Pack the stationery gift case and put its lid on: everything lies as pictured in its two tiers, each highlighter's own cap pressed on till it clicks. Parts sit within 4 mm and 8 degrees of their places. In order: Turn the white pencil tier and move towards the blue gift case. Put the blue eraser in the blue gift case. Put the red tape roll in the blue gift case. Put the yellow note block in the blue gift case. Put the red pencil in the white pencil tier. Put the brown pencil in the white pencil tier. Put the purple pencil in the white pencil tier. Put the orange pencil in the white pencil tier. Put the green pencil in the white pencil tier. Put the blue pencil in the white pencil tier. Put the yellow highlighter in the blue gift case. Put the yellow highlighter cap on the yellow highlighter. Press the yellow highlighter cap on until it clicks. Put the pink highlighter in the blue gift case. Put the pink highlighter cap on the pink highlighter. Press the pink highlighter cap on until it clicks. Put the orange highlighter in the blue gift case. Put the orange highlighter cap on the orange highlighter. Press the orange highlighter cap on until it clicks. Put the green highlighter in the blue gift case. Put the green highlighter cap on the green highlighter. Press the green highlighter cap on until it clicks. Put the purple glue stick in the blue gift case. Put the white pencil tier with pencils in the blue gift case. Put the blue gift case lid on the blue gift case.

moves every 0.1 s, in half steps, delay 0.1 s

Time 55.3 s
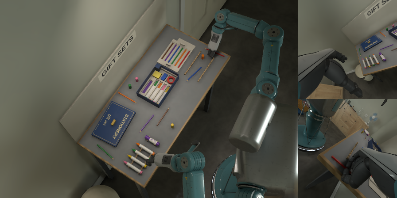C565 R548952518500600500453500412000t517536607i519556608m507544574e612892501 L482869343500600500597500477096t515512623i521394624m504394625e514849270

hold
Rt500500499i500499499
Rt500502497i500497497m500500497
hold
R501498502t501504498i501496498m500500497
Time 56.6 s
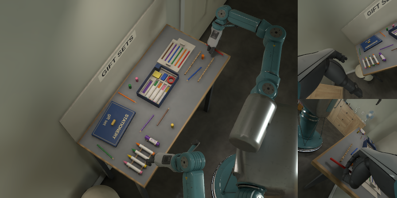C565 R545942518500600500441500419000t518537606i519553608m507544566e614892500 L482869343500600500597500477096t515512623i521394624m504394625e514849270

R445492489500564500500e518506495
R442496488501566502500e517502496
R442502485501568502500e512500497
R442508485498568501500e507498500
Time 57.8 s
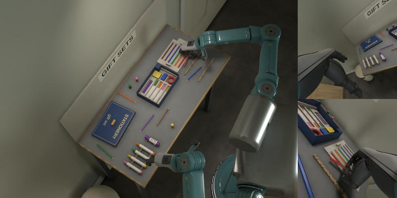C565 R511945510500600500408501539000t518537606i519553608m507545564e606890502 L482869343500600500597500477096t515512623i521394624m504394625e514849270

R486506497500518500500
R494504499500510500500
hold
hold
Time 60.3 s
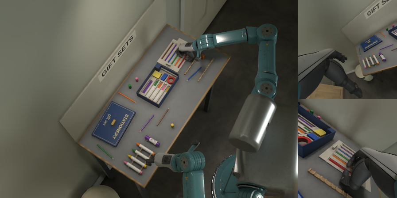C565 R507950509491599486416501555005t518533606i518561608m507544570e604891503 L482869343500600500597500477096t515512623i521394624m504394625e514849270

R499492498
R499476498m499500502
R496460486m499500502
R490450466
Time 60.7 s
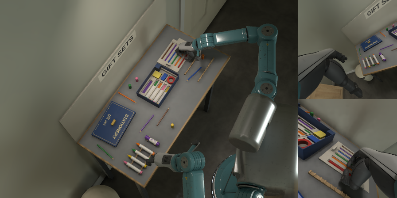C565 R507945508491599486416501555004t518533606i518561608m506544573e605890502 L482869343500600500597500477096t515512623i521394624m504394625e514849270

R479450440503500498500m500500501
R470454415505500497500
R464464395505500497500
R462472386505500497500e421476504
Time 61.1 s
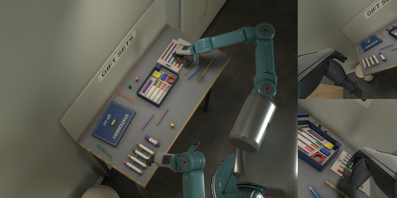C565 R501936491493599489416500555004t518533606i518561608m506543574e596889503 L482869343500600500597500477096t515512623i521394624m504394625e514849270

R460480382505500497500
R459484381505500497500
R459496381504500495500
R459500381507500496500
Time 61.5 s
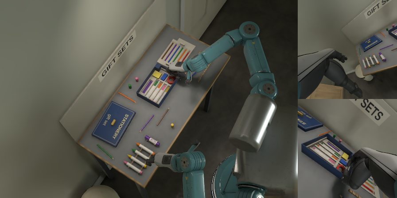C565 R493933466496600493417500555004t518533606i518561608m506543574e574883501 L482869343500600500597500477096t515512623i521394624m504394625e514849270

R459504381507500496500e376476455
R459510381505498497500e378478439
R461518384505500497500
R463528390505500497500
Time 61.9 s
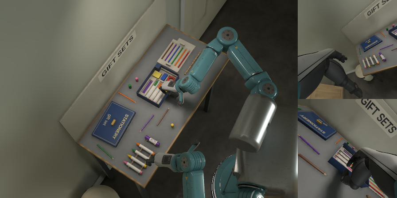C565 R485935442498600498417500555004t518533606i518561608m506543574e549880489 L482869343500600500597500477096t515512623i521394624m504394625e514849270

R468536408
R478542435502498499500
R488538464
R496526483e486506486
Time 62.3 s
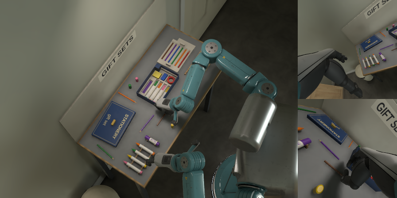C565 R480942428500600500416500555004t518533606i518561608m506543574e537882479 L482869343500600500597500477096t515512623i521394624m504394625e514849270

R499512496500500500500
R500504500
hold
hold
R500510500t500498500i500502499
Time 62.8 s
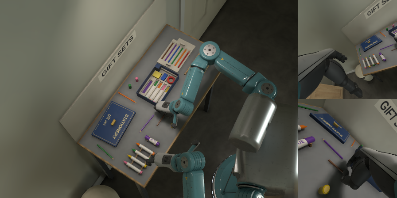C565 R480944427500600500416500555004t518533606i518561608m506543574e535883477 L482869343500600500597500477096t515512623i521394624m504394625e514849270

R498520501
R499526503i500501500
R501526502
R500520500
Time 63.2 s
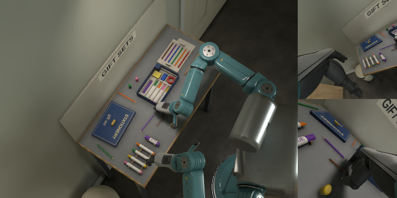C565 R479948427500600500416500555007t517531606i518563608m506543574e534886477 L482869343500600500597500477096t515512623i521394624m504394625e514849270

R500516500
R500512500
R500508500
hold
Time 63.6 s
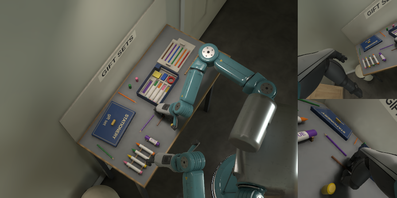C565 R479952427500600500416500555007t517531606i518563608m506543574e534888477 L482869343500600500597500477096t515512623i521394624m504394625e514849270

hold
hold
Rt500505500i500495500
hold
Ri500495500
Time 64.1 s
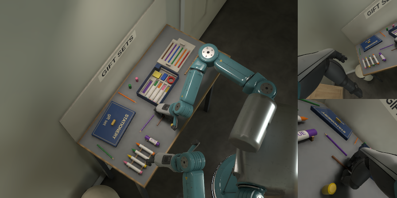C565 R479952427500600500416500555004t517533606i518561608m506543574e534888477 L482869343500600500597500477096t515512623i521394624m504394625e514849270

Ri501495500
Ri501495500
Rt500501500i501495500
Rt500502500i500495499
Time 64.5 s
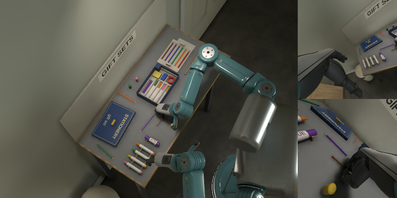C565 R479952427500600500416500555000t517536606i519555608m506543574e534888477 L482869343500600500597500477096t515512623i521394624m504394625e514849270

Rt500503500i500499500
R500502500t500500499i500498499
Rt501502498i501497498m500500497
R498498501
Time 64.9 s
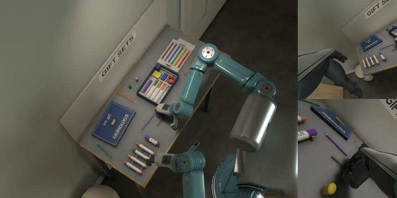C565 R479952427500600500416500555000t517537606i519554608m506543574e534888477 L482869343500600500597500477096t515512623i521394624m504394625e514849270

R500490500t501503498i501496498m500500497
R500482500t500503499m500500497
R500476500m500500497
R499466503m500500497
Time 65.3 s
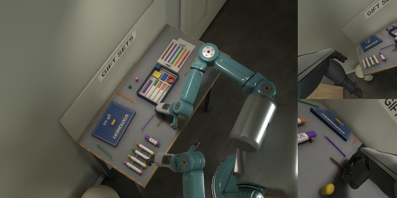C565 R479949427500600500416500555000t518537606i520553608m506544570e534886477 L482869343500600500597500477096t515512623i521394624m504394625e514849270

R500452507e508470504
R503444529m500500497e523464521
R505446566
R506458599
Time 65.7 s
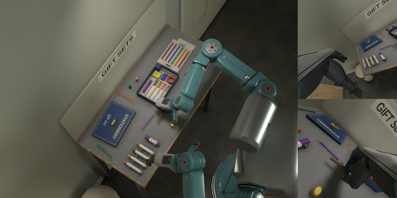C565 R480939431500600500416500555000t518537606i520553608m506544567e537881479 L482869343500600500597500477096t515512623i521394624m504394625e514849270

R506468618m500501498
R509480626e589498561
R509488629e588502552
R507494630e580508541
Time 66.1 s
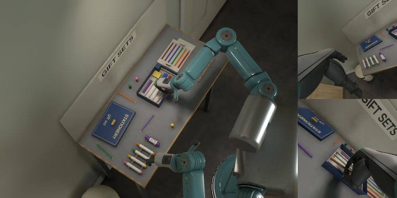C565 R481933460500600500416500555000t518537606i520553608m506545565e558880495 L482869343500600500597500477096t515512623i521394624m504394625e514849270

R507498630e578512535
R509502629e567512525
R509508629
R509512629503498501500
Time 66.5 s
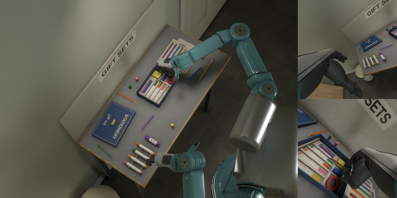C565 R483933484500600499416501555000t518537606i520553608m506545564e569882500 L482869343500600500597500477096t515512623i521394624m504394625e514849270

R508518627
R507524623
R508532617
R508538598
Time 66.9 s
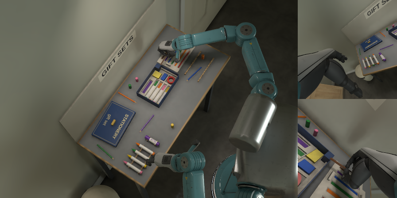C565 R485938513500600500416500554000t518537606i520553608m506545564e579886502 L482869343500600500597500477096t515512623i521394624m504394625e514849270

R504542572
R502538542e497504499
R501526519500500500500
R501512504
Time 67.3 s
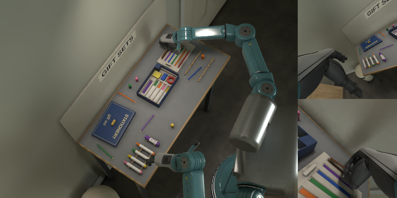C565 R485946524500600500416500554000t518537606i520553608m506545564e578888502 L482870343500600500597500477096t515512623i521394624m504394625e514849270

hold
hold
hold
R499506498492500506500
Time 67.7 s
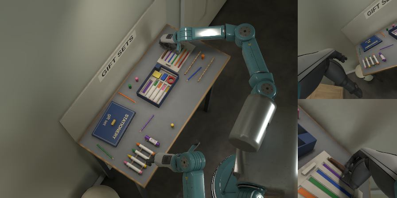C565 R485946524500600500416500554000t518537606i520553608m506545564e578888502 L482869343500600500597500477096t515512623i521394624m504394625e514849270

R499510498483500511500
R503514501480500513500
R502512499480498513500
R500510500487500509500
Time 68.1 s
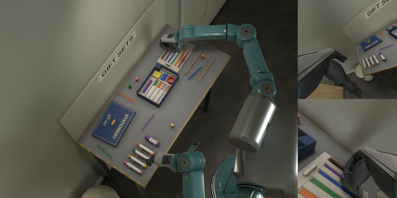C565 R485949523493599489416500554000t518537606i520553608m506545564e580889503 L482869343500600500597500477096t515512623i521394624m504394625e514849270

R500508500
R500506500
hold
R500502500
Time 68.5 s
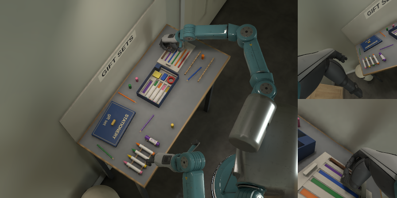C565 R485950523490598485416500554000t518537606i520553608m506545564e581890503 L482869343500600500597500477096t515512623i521394624m504394625e514849270

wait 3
Rt500502499i500498499
Rt501500500i500499500
Rt500499500i500501500
Rt500498500i500502500
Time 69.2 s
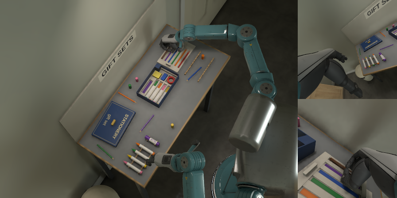C565 R485950523490598485416500554000t518536606i519553608m506545564e581890503 L482869343500600500597500477096t515512623i521394624m504394625e514849270

Rt500497500i500503500
Rt500495501i500507500m500500502
Rt500497500i499506500m500499505
Rt500499500m500500506
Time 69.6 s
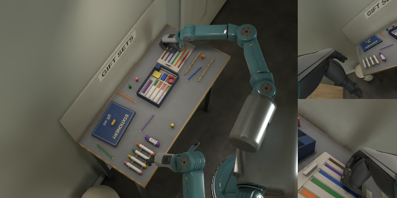C565 R485950523490598485416500554002t518534606i519556608m506545565e581890503 L482869343500600500597500477096t515512623i521394624m504394625e514849270

Ri499502500m500500506
Rm500500505
R499490498m500500502
R499474496m500500502
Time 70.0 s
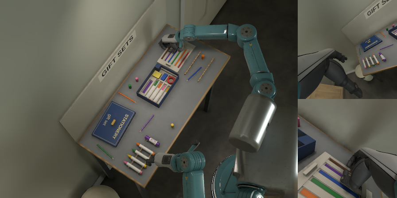C565 R485950523490598485416500554005t518533606i518561608m506544573e581890503 L482869343500600500597500477096t515512623i521394624m504394625e514849270

R495460482
R489454454502500499500
R481456424503502498500
R473462398505502497500
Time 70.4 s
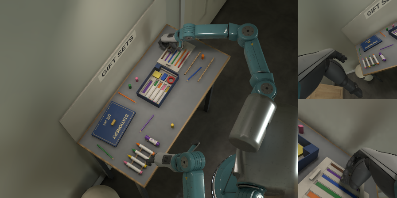C565 R484943518490598485416500554005t518533606i518561608m506544574e581889503 L482869343500600500597500477096t515512623i521394624m504394625e514849270

R467470382505502497500e461480492
R466478373505502497500e449478488
R468484372505504497500e436482483
R467490371504504495500e427486477
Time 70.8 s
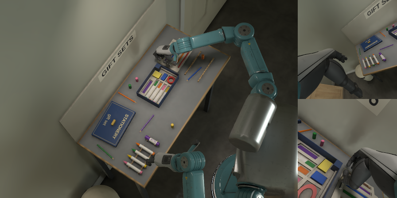C565 R478936495492599489417499555005t518533606i518561608m506544574e574885501 L482869343500600500597500477096t515512623i521394624m504394625e514849270

R465492372505502497500e416484467
R465496372505502497500e409482457
R465500372505504497500
R467504371504504495500
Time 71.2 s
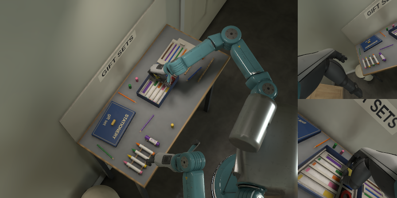C565 R471935468495600494418499557005t518533606i518561608m506544574e557881495 L482869343500600500597500477096t515512623i521394624m504394625e514849270

R467508371504502495500e406492428
R466512373505502497500e407496415
R466518376505502497500e416502409
R468528380503502498500e424510404
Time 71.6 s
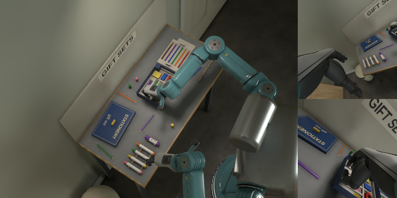C565 R463937438498600498420499559005t518533606i518561608m506544574e533880474 L482869343500600500597500477096t515512623i521394624m504394625e514849270

R475536397503502498500e441514412
R481540424503502498500
R489536454
R494526480
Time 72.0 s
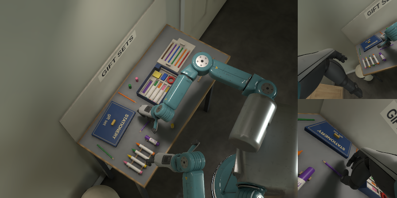C565 R458944418500600501421500561005t518533606i518561608m506544574e523884459 L482869343500600500597500477096t515512623i521394624m504394625e514849270

R498514494
hold
hold
hold
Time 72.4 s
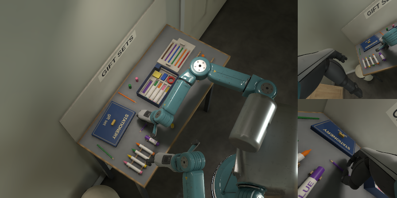C565 R458947417500600500420499561005t518533606i518561608m506544574e523885458 L482869343500600500597500477096t515512623i521394624m504394625e514849270

R501510502t500498500i500502500
R501520502
R501524502
R501520502
